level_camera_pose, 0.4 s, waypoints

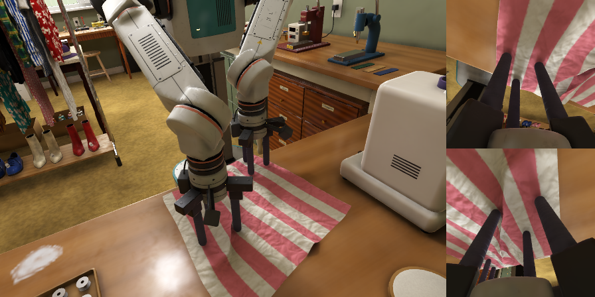R -55 429 380, 0 100 0, -61 0 -79, 70. L 44 429 585, 1 100 0, -36 0 -93, 49. Camera 1202, -5 54 84, 100 10 0
R486607345500600500439500421070 L511607396501600500464500407049

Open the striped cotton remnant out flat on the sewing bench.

R486608345500600500439500421070 L512608396501600500463500407049
